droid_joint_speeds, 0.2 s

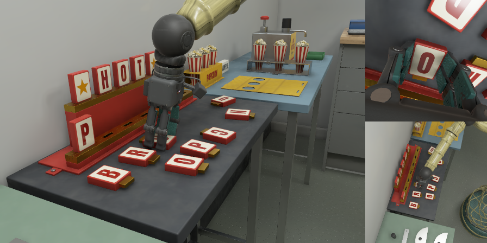R joints 105 -3 62 84 99 60 -114, 730 272 22, 16 5 -99, -30 95 0, 49. Torso joints 603. Camera 254 782 320, 59 -73 -35, -78 -62 -2

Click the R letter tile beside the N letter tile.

[0.07, 0.02, 0.05, 0.03, 0.05, 0.06, -0.02, 0.65, 0.001]
